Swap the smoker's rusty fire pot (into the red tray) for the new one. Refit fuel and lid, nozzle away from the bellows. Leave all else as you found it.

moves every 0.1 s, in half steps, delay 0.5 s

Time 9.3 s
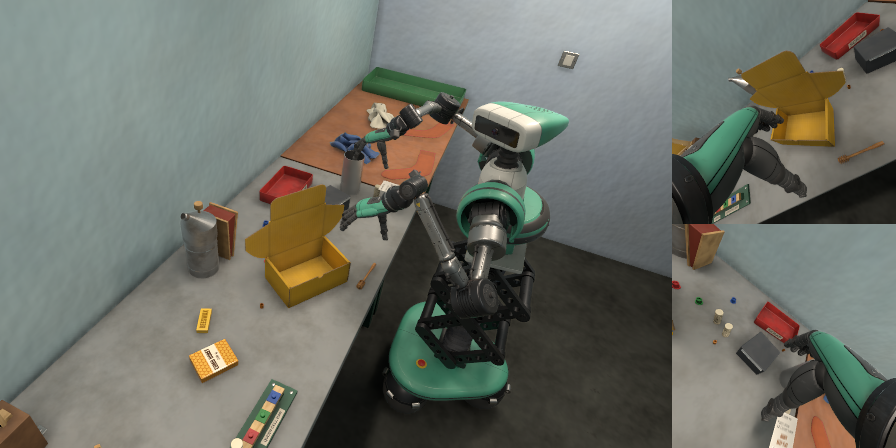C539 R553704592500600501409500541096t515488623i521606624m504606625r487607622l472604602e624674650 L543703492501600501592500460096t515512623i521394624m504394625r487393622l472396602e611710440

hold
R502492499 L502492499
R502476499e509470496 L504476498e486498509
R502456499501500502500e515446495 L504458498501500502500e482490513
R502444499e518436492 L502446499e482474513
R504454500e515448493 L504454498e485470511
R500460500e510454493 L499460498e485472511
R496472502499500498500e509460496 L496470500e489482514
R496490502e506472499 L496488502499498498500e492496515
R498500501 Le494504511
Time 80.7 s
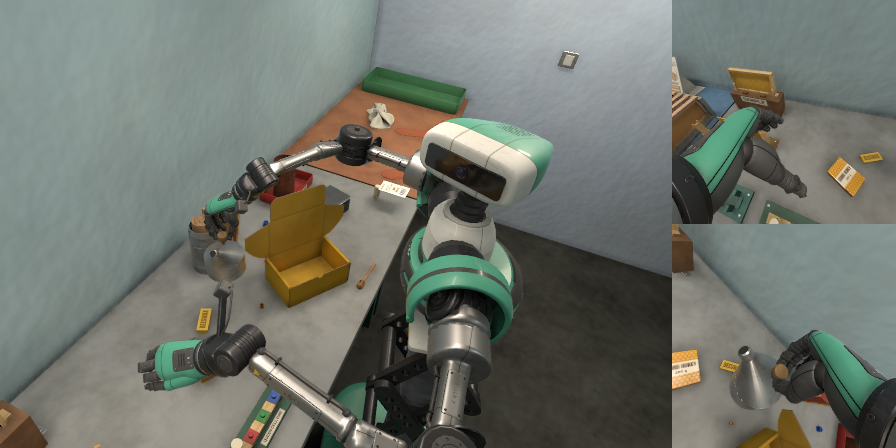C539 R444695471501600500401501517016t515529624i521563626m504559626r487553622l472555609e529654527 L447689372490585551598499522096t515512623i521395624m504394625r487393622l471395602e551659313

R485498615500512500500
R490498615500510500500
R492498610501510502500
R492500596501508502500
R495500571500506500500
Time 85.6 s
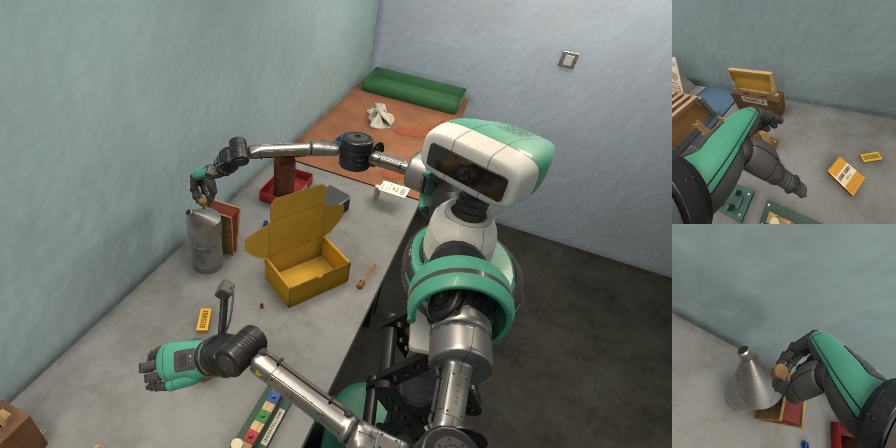C539 R422708520494600494409497541016t516529624i521563626m505559625r487553622l472555609e531661530 L447688372490585551598499522096t515512623i521395624m504394625r487393622l471395602e551659313

R502496499t502517495i499485495m500498500
R502498499t500506499i500495499m500499500
Rt500499500i500501500m500501500r500501500l500501500
Rt500499500i500501500r500502500l500502500
Rt500498500i500501500m500502500r500503500l500503500
R500498500t500498500i500502500m500503500r500503500l500503500
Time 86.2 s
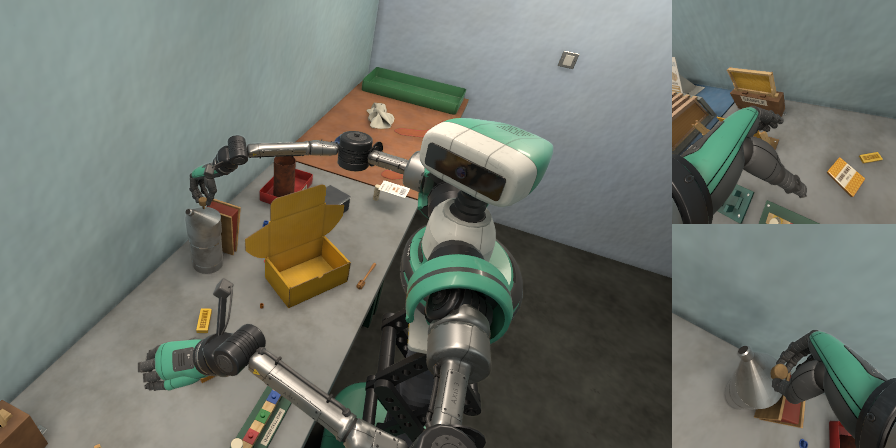C539 R422708520495600495409497542017t515529624i521563626m505559626r487553622l472555609e531661530 L447688372490585551598499522096t515512623i521395624m504394625r487393622l471395602e551659313

R500490500t500495500i500506499m500508500r500507500l500507500
R502478499t500491500i499510499m500513500r500517500l500514500
R502456499t500487500i499513499m500515500r500521500l500519500
R505438502t500492500i500509499l500515500
R519424509502498499500r500508500l501509500
R541424516503498496500i500501500
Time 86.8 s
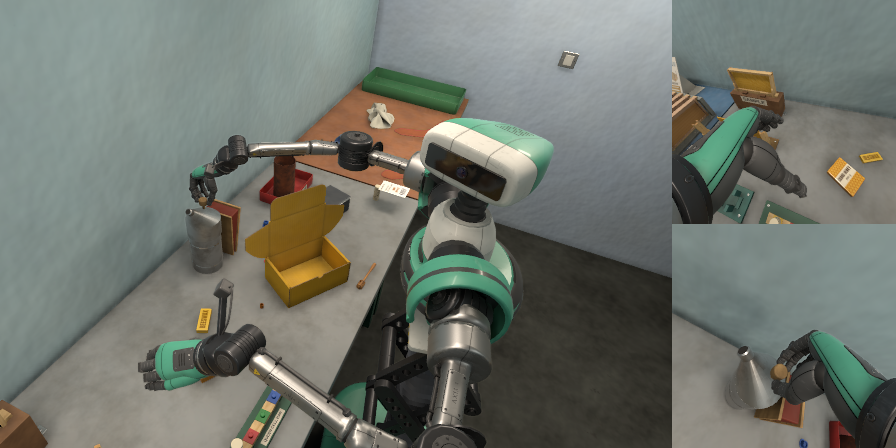C539 R422708520495600495409498542023t515526624i521566627m504563626r487557622l472559609e531661530 L447688372490585551598499522096t515512623i521395624m504394625r487393622l471395602e551659313

R565438525505500496500l500502500
R578456530506500495500
R576470531506498493500i500499500
R565476527504498494500
R548484517
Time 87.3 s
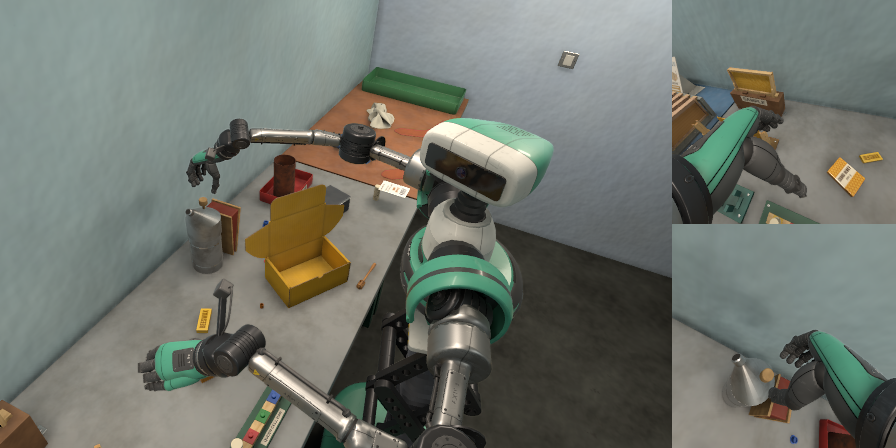C539 R425693521495600495409497541050t515514624i521580625m504579626r487579622l472581609e532656532 L447689372490585551598499522096t515512623i521395624m504394625r487393622l471395602e551659313

R529490511501500497500
R513496505
hold
R500500500
hold
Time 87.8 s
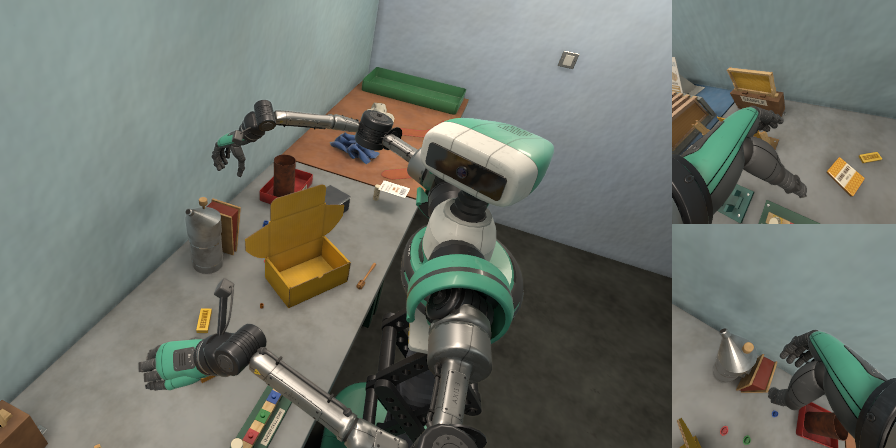C539 R443683528499600500409499540050t515514624i521579625m504579626r487580622l472582609e544651546 L447688373490585551598499522096t515512623i521395624m504394625r487393622l471395602e551659313

hold
hold
hold
hold
hold
